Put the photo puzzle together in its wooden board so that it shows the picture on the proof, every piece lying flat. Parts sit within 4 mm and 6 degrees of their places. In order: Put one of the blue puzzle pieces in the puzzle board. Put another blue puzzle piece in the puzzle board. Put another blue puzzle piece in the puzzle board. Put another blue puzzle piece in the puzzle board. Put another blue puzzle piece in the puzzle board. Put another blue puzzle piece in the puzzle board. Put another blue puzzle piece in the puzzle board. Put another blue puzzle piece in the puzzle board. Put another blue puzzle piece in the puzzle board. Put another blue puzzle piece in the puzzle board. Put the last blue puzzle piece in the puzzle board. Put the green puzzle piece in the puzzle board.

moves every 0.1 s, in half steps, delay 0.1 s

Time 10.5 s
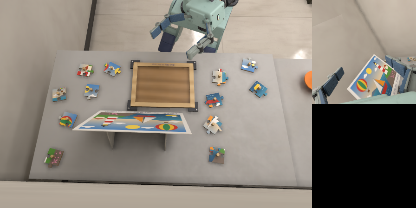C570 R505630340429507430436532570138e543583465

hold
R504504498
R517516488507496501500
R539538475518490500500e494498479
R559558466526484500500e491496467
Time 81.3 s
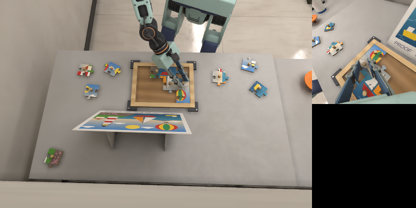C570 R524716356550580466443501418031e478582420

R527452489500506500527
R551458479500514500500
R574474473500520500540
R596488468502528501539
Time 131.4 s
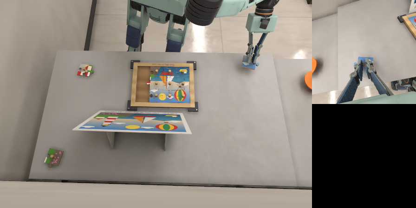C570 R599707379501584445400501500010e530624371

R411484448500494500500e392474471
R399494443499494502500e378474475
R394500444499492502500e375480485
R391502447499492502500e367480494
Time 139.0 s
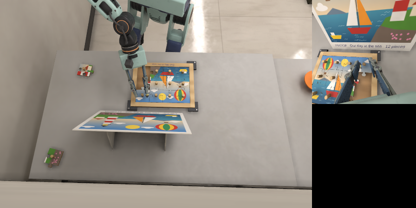C570 R478711343515584448404500473036e415600425

R425474537500512500540e503454578
R404488548500524500538e493478593
R390496552500534500500e490494598
R389500553500544500500e489508595
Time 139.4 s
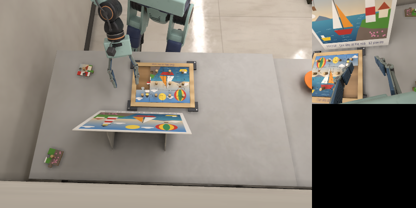C570 R461706352508584446401500486087e416590441

R389500553500554500500e488516586
R397500550500558500500e491524570
R406500545502560501500
R417502541502562501500
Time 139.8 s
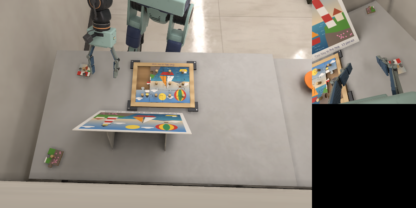C570 R438705363487584447403501526090e414593461

R424500536500562503500
R429500532499562502500e489522501
R435500532500560500500e489520494
R446500528502554501500e490516481
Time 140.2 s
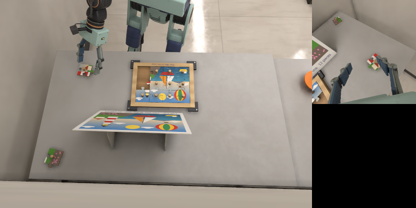C570 R421706371465584458425501566090e412597465

R454500522502548501500
R467500515502534501500
R481500510502520501500
hold
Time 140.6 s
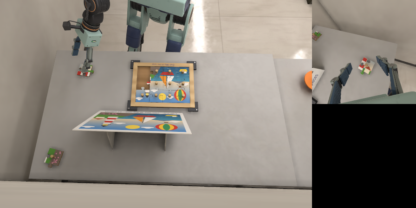C570 R412705376454584472448500586090e411599462

R497500500499502502500
hold
hold
hold
R503516497501500498465
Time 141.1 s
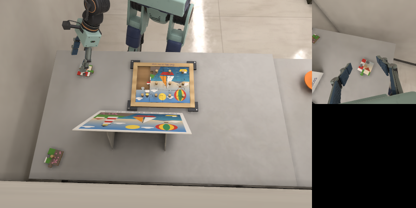C570 R412705376452584473450500587090e411599461

R503530497501500498460
R501540496500500500460e484540484
R503544497499500502460e483546483
R500538500500500500461e486538491
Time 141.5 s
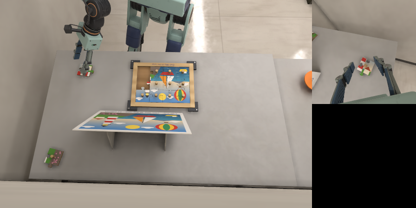C570 R412711376453584473450500587065e409604459

R500528500500500500472e491526495
R500518500
R500510500
hold
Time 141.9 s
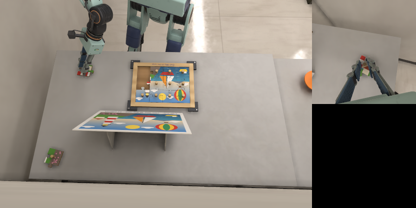C570 R412718376453584473451500587024e406610457

hold
R500500500500500500476
hold
hold
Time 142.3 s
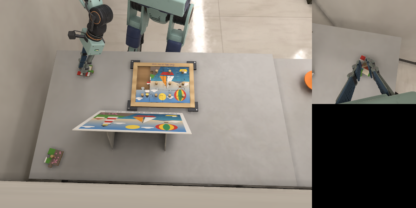C570 R412718376453584473451500587018e406611457

hold
hold
hold
hold
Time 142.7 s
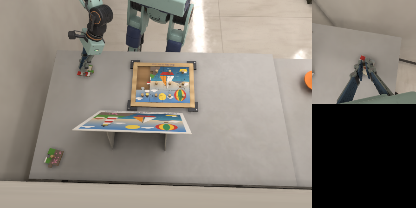C570 R412718376453584473451500587010e406611457

hold
R500488500
R501472498
R508452494500494500500
R517442486500484500500e520448517
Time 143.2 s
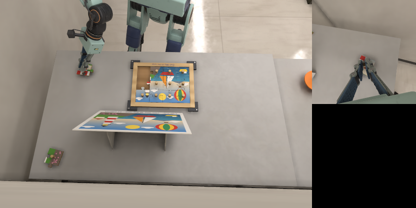C570 R412715375453584473451500587010e407608457

R533448473500470500500e519456515
R547466461500458500500e515466507
R561484454500446500500e510478503
R572494453500438500500e506488502
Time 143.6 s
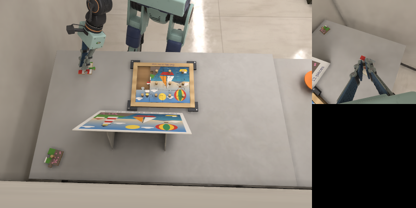C570 R419705370459584464434500575010e411598459

R580498457500436500500e505490497
R584500461500434500500e506486492
R587502470500436497500e509482489
R590502476500434497500e512474482
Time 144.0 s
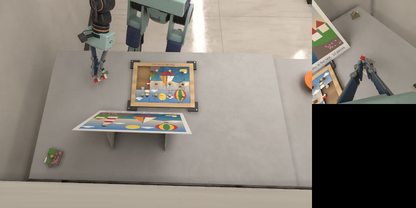C570 R436704360479584450407499537010e413595457

R593500481500434500500e516468471
R594500487500436500500e523462459
R599500493501436498500e530454447
R599502499501436498500e541448435
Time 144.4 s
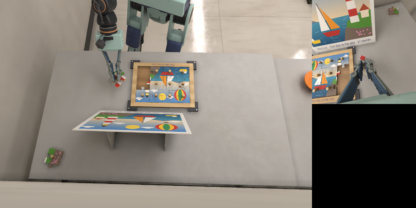C570 R456704356505584446401499489010e416589451

R593506504501444498500
R582512508501450498500
R558522509501464498500
R535530505500478500500
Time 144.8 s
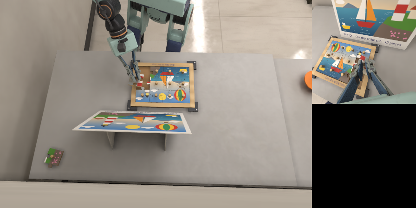C570 R476705357528584453414500449010e424580437

R516532503
R504530501500498500500
R500520500
R500510500
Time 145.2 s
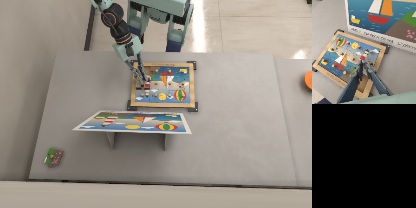C570 R480712357532584456420500440010e419588432

hold
hold
hold
hold
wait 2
